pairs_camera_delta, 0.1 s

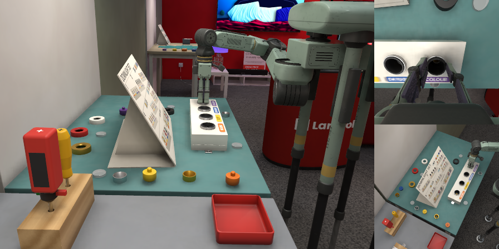R 68 -118 1302, -2 94 34, 0 -34 94, 43. Base. Camera 413, 3 -94 -34

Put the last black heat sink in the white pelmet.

position x=+0 y=+0 z=+0 grip=+10 | base forward=+0 left=+0 turn_left=+0.0
